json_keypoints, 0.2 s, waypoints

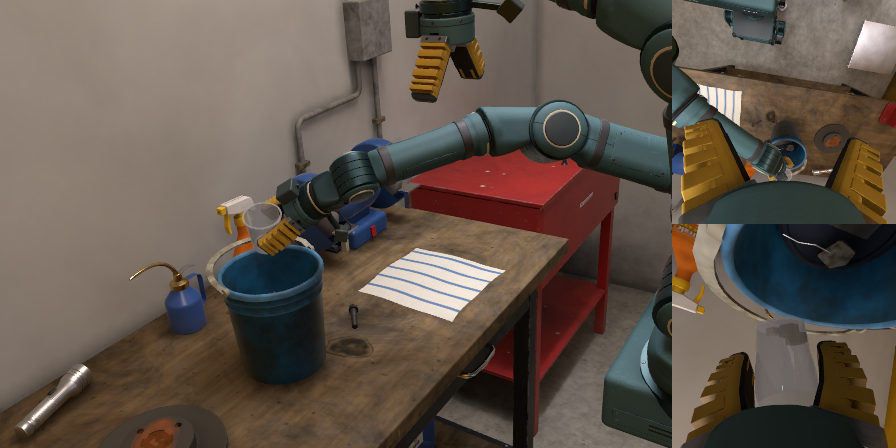R 739 302 274, 80 32 -50, -53 77 -36, 60. L 387 259 536, 0 0 -100, 0 100 0, 87. Camera -59 1040 758, 60 -69 -41, -78 -61 -11
{"right": {"points": [642.5, 263.3, 334.1, 760.1, 271.2, 288.3, 717.8, 332.3, 259.4]}, "left": {"points": [386.5, 258.5, 655.9, 386.5, 312.0, 535.9, 386.5, 205.1, 535.9]}}

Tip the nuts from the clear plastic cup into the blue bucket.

{"right": {"points": [645.7, 258.5, 332.0, 761.2, 274.3, 288.5, 725.2, 320.6, 259.2]}, "left": {"points": [386.3, 258.5, 655.9, 386.3, 312.0, 535.9, 386.3, 205.0, 535.9]}}
